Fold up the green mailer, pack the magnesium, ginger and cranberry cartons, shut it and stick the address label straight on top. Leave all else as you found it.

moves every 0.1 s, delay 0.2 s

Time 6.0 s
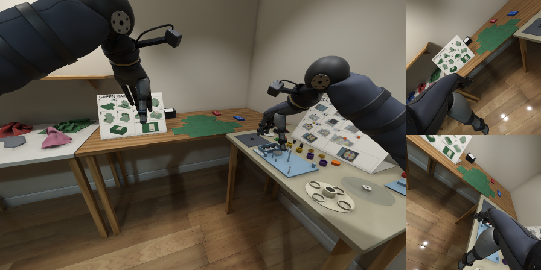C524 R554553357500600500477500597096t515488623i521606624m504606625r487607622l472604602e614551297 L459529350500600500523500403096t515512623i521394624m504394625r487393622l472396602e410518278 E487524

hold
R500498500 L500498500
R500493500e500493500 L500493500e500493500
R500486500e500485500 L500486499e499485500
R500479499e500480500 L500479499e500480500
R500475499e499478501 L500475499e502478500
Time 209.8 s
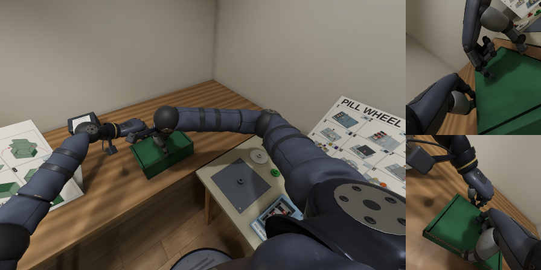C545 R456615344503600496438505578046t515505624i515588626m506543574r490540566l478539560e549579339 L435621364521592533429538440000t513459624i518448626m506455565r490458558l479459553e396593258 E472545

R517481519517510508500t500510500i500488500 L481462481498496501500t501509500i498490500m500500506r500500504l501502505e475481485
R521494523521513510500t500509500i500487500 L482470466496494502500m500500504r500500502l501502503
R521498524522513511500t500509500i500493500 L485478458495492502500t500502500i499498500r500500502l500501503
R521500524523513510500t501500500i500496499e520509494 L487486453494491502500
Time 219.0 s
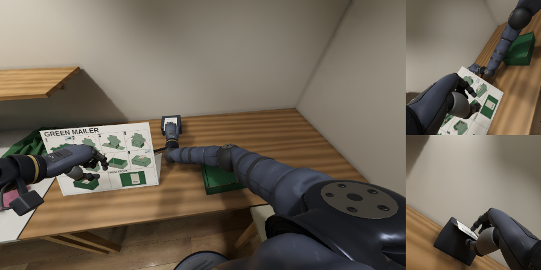C545 R451648407489557581492418557009t515529625i515563626m506544575r490540566l479539560e522603322 L423597305503598518456517412005t514467625i516438625m506456574r490460566l479461560e367574212 E472545

Rt500506500i501493500
Rt500505500i501493500
Rt500506499i501494499
Rt500504498
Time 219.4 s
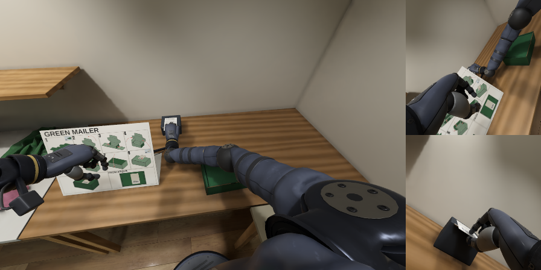C545 R451648407489557581492418557000t515536625i516556626m506544575r490540566l479539560e522603322 L423597305503598518456517412005t514467625i516438625m506456574r490460566l479461560e367574212 E472545

Rt500508497i501492497m500500498r500500498l500500498
Rt501512496i502488495m500500497r500500497
Rt501512496i502488495m500500497r500500497l501500497
R500498499502500501500t501512496i502489496m500500497r500500497
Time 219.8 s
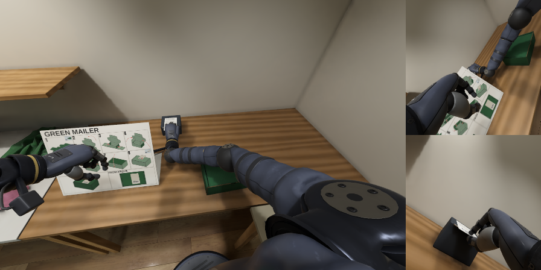C545 R451647407489557581492418557000t515537624i517553626m506544573r490540565l479539559e522603322 L423597305503598518456517412005t514467625i516438625m506456574r490460566l479461560e367574212 E472545

R500494499504500501500m500500497r500500497l501500497
R499488500506500501500m500500497r500500497
R499481501508500501500
R499472503509500501500t501512496i501493497m500500497r500500497l500500498
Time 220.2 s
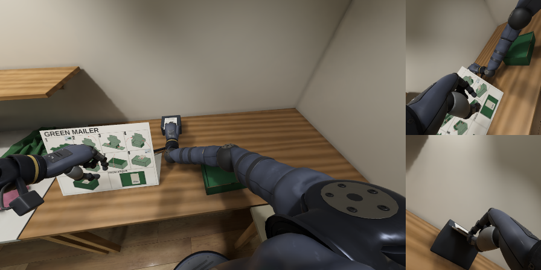C545 R451645407489553584493415553000t516538624i518550625m506544569r490540561l479539555e522603322 L423597305503598517456517412005t514467625i516438625m506456574r490460566l479461560e367574211 E472545

R499468506509500501500t501511497m500500497l500500498
R502468509508500501500e505488510
R505471508507500501500i500494497m500500497r500501498l500501498e508488511
R512474507506500501500
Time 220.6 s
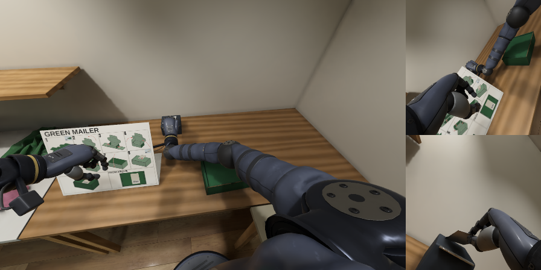C545 R450633410488542590494409542000t515538624i518549625m506544566r491540558l479540553e522600324 L423597305503598518456517412005t514467625i516438625m506456574r490460566l479461560e367574212 E472545

R522478505505500501500
R536482499i501494497m500501499r499502499l500501499
R546488492501500500500
R548494481e556493506
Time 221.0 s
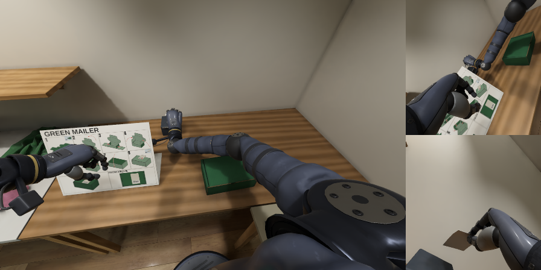C545 R457622412487534593496406534000t515538624i517549625m506544563r491540557l479541551e530596329 L423597305503598518456517412005t514467625i516438625m506456574r490460566l479461560e368574212 E472545

R542497471e551494501
R528499460500498501500t503511496i501495497r500501499e541498497
R516501451499495502500e532502494
R510502447499493504500e528503492
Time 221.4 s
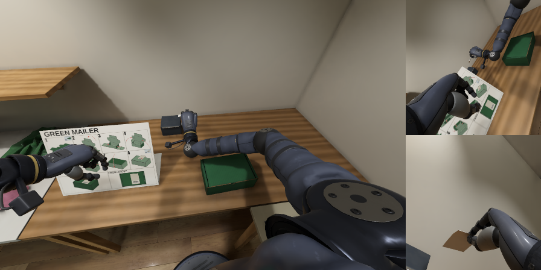C545 R476619403487534593496406534000t515538624i517549625m506545563r490542556l478541551e553593332 L423597305503598517456517412005t514467625i516438625m506456574r490460566l479461560e367574211 E472545

R510502446499492505500e526503492
R510502447499491505500e524502492
R509502447499491505500e521503491
R509502447499491504500e518504490
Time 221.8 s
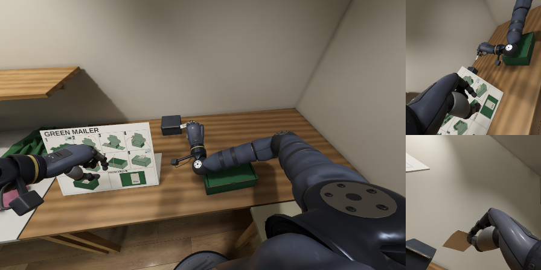C545 R481619380475535590497406535000t515538624i518549625m506545563r490543556l478541551e567594329 L423596305503598517456517412005t514467625i516438625m506456574r490460566l479461560e367574212 E472545

R509503447498492504500e516505490
R509504447498492504500e514507490
R508504450499492504500e511508490
R505502469500495503500e506505494
